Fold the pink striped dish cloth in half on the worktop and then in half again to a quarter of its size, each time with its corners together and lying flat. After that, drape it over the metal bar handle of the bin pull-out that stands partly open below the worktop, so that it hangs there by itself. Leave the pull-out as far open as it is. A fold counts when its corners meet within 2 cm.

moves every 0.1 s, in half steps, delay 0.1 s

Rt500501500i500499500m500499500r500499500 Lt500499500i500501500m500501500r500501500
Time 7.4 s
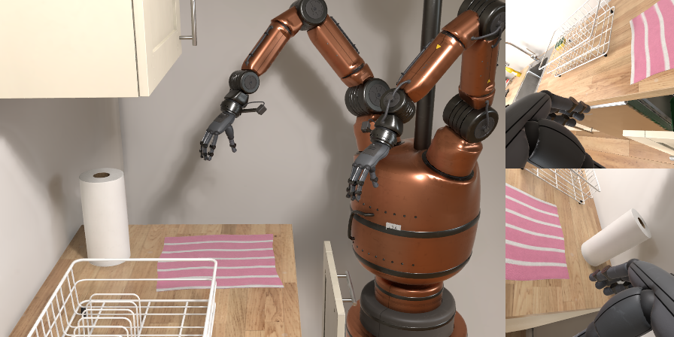C519 R472639696499600501427500432081t513490603i518589604m503590605r489590602e538547752 L562638617500600500573499569081t513510603i518411604m503411605r489410602e636540650

R504510486500506500500t500512501i500488501m500488500r500488500 L494506494500506500500t500489501i500512501m500512500r500512500
R509526466500512500500t500511501i500486501 L482518486500514500500i500513501
R514542442500520498500t500514500i500487500m500488500r500489500 L469532477500520500500t500493501i500506500m500511500r500511500
R518554427500528498500t500503500i500501500m500500499r500494500 L459542469500526500500t500495500i500503500
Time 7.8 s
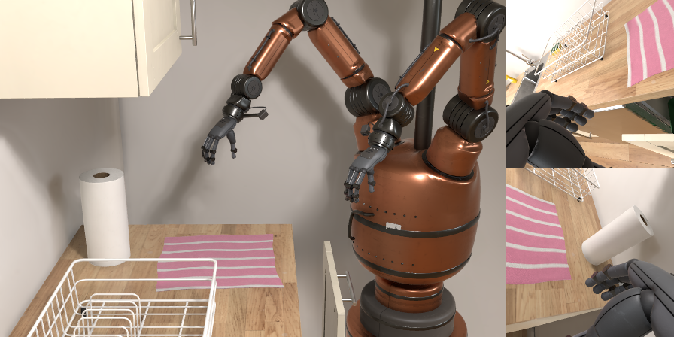C519 R473642693499600500424500435068t513499604i518578605m503580605r489580602e538547746 L560640616500600500576499565069t513502604i518421605m503420605r489419602e633541649

R518558419500532500500t500514500i500494500m500496500r500493500 L455546465500530502500t500493500i500503500m500501500r500502500
R520558417500532502500t500504500i500496500m500495500 L453546465500532502500t501479499i500512500m500504499
R520558417502532502500i500496500m500495500 L453546467500532502500t500493500i500505500m500503500
R520558419502532500500t500501500i500499500m500499500 L451544467498532502500t500505500i500497500m500499500
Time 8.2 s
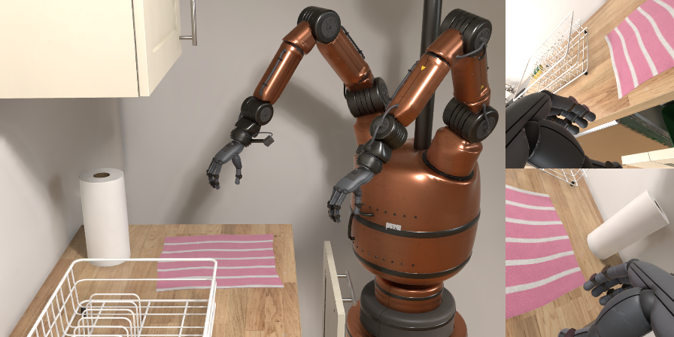C519 R477654676500600500412500453051t513510605i518572605m503575605r490572602e543552716 L550650609500600501588500547054t513492605i518427605m503424605r490424602e622549642

R520560419500532500500t500499500m500498500 L451542467498532502500m500498500
R520560417500532500500 L453542467500530500500m500498500
R520560417500530500500 L455544465500530500500
R520558421500530502500 L455544467498530502500
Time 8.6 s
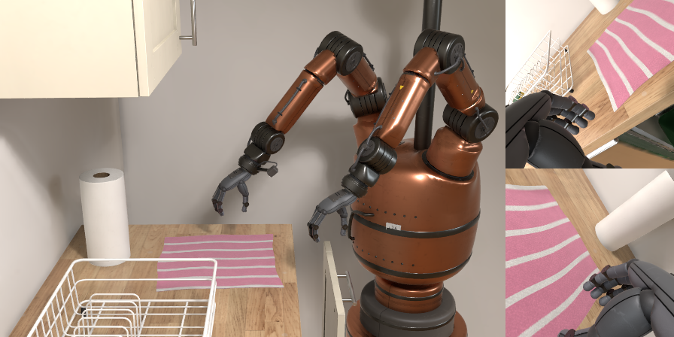C519 R481668655500600500402500478050t513509605i518571605m503572605r490571602e555568689 L539661601500600500598500522059t513496605i518424605m503424605r490424602e607559639

R516552432500528502500 L461540471498526502500
R515540446500522500500 L469530479500522502500
R509524468500512500500 L482518488500512502500
R504510490 L492506496500504500500
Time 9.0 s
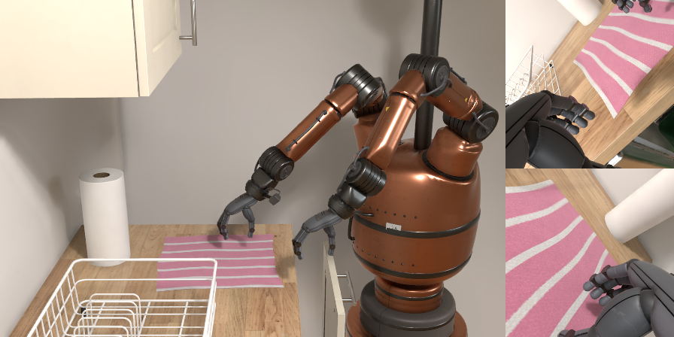C519 R484678641500600500400500496050t513508604i518571605m503571605r490571602e565588675 L531669596499600500600501504060t513497605i518424605m503424605r490424602e598572634

hold
R500498502500500500500
hold
R500500500
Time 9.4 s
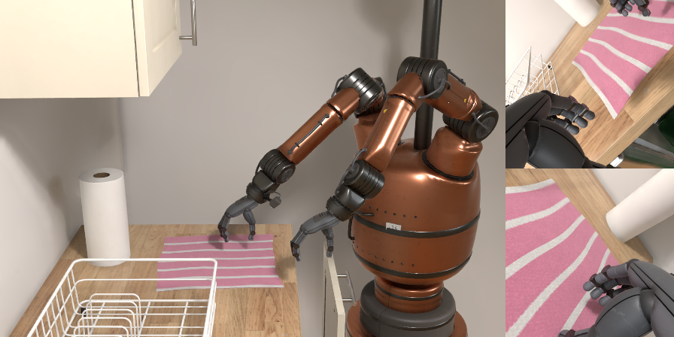C519 R484678640500600500400500497050t513508604i518571605m503571605r490571602e566590674 L530670596499600500600501503060t513497605i518424605m503424605r490424602e597574634

R498512504
R494528510500498500500
R492538512
R494538508
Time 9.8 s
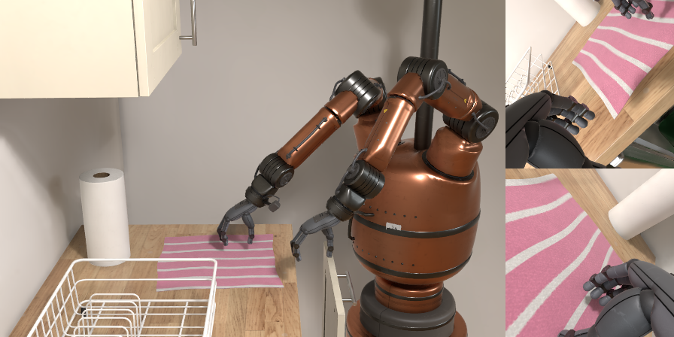C519 R484681641500600500400500496050t513508604i518571605m503571605r490571602e565592673 L530670595499600500600501503060t513497605i518424605m503424605r490424602e597574634

R496534504
R500528504
R502520502
hold
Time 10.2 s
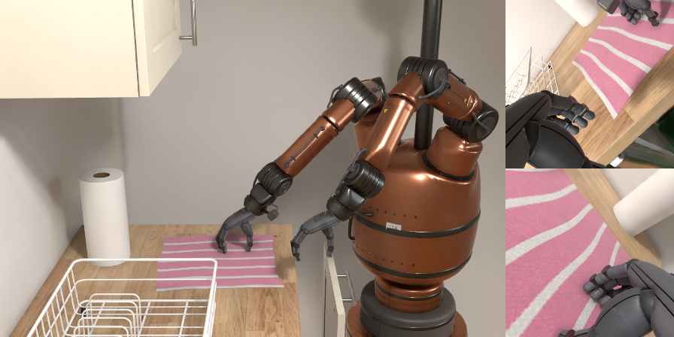C519 R483688642499600499400499496050t513508604i517570605m503571605r490571602e563596673 L531670596499600500600501503060t513497605i518424605m503424605r490424602e597574634

hold
R504518506t500499500m500500501
R519516520
R535514535
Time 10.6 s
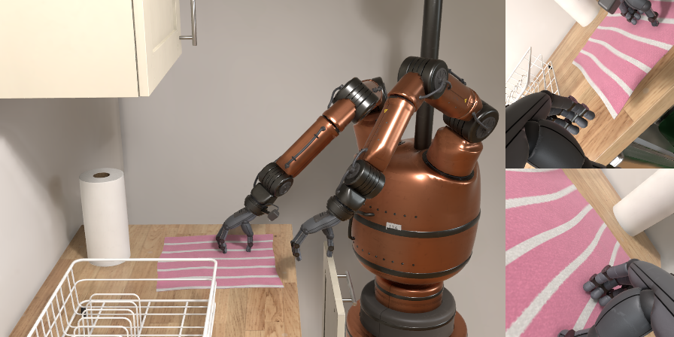C519 R483688642498600499400498496050t513509604i518571605m503571605r490571602e564597673 L530670596499600500600501503060t513497605i518424605m503424605r490424602e597574634

R547510549
R551508555m500499501
R549504555t499498500
R549502551t499494500i500503500m500503501r500503500
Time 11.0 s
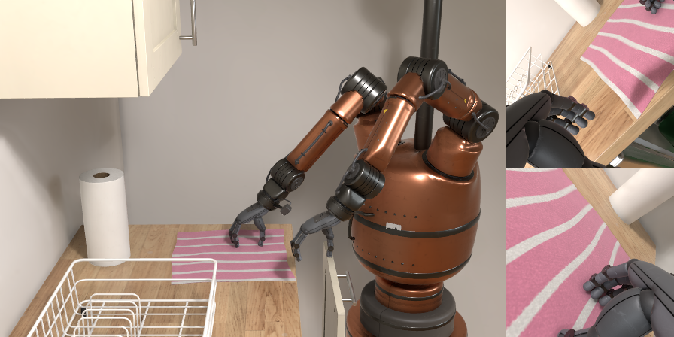C519 R492688652498600499400498496050t513509604i518571605m504571605r490571602e569590673 L530670596499600500600501503060t513497605i518424605m503424605r490424602e597574634

R545500545i500504500
R537494539t500496500i500504500m500505501r500504500
R521476525 L498500500
R506458512m500502500r500502500 L492502504
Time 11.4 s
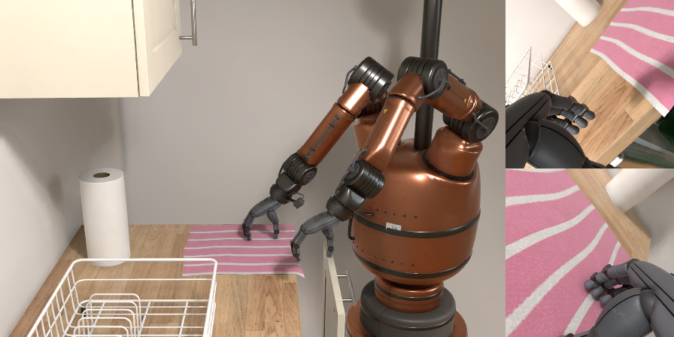C519 R500687661499600500400499496059t512503604i518575605m504575606r489575602e574583674 L530670595499600500600501503060t513497605i518424605m503424605r490424602e597574634

R490462516m500500499 L465506521
R479478527 L437512540
R471490537500500500500 L419516548
R471494539 L413518550
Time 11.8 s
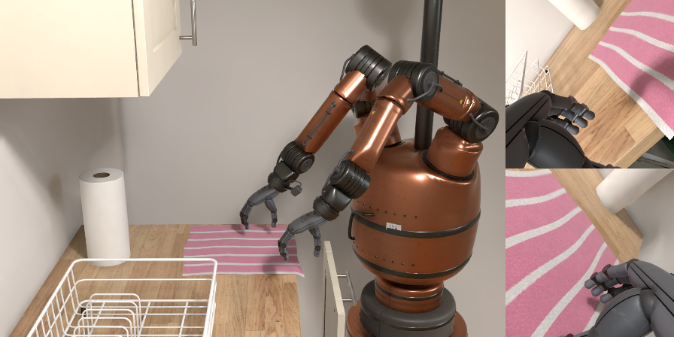C519 R499680664500600500400500496060t512503604i518575605m504576606r489576602e572576678 L523671600499600500600501503060t513497605i518424605m503424605r490424602e592577637

R473494537 L413516552
R473494537 L415516552498498502500
R473494537500500502500 L415516550
R473496537 L417516548
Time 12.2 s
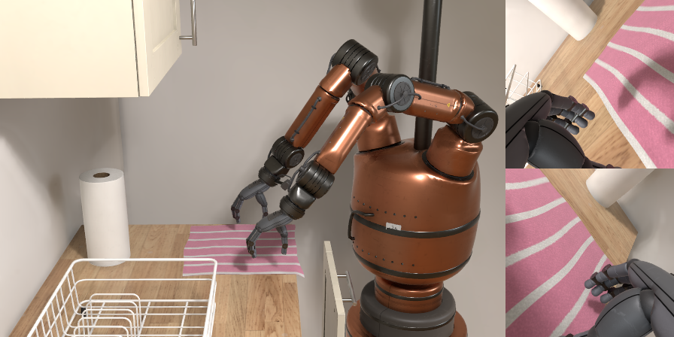C519 R492679673499600500400499496060t512503604i518575605m504576605r489576602e564573682 L502676612499600500600501504060t513497605i518424605m503424605r490424602e580585647

R479496531 L433514540
R485496522 L451510529
L474504515
R498498502
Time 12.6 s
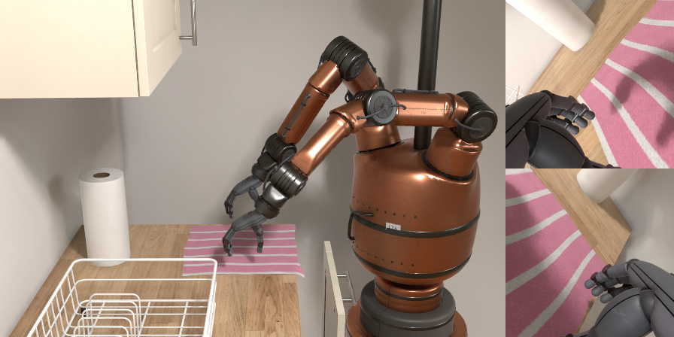C519 R487678679499600500400499496060t512503604i518575605m504576605r489576602e558571685 L490678620499600500600501504060t513497605i518424605m503424605r490424602e572597655

R500500500
hold
R500502500 L500502502
R498514498500502500500 L498516502500502500500
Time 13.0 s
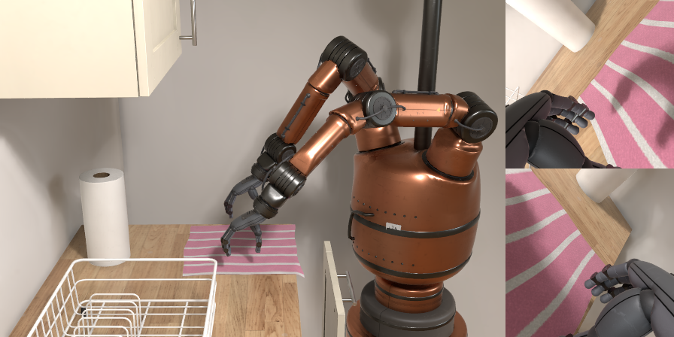C519 R487679679499600500400499496060t512503604i518575605m504576605r489576602e558571686 L489679620498600500600502504060t513497605i518424605m503424605r490424602e572598655

R498526496500506500500 L496532502500506500500
R498532496 L496536500
R498530498500502500500 L498534500
R500526500 L498528502500502500500
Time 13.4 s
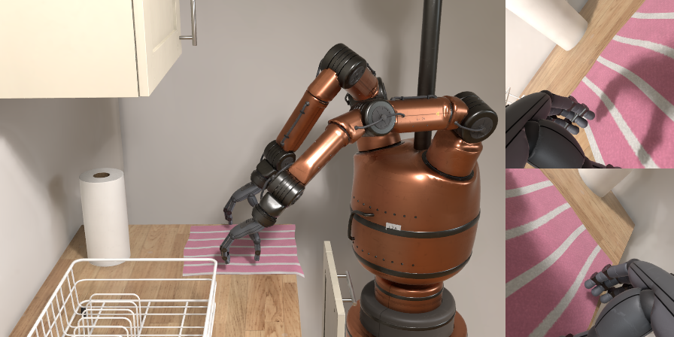C519 R487683679499600500400499499060t512503604i518575605m504576605r489576602e557575683 L488684620499600500600501501060t513497605i518424605m503424605r490424602e572604654

R500524502 L500522500
L502514500
R502504500
hold
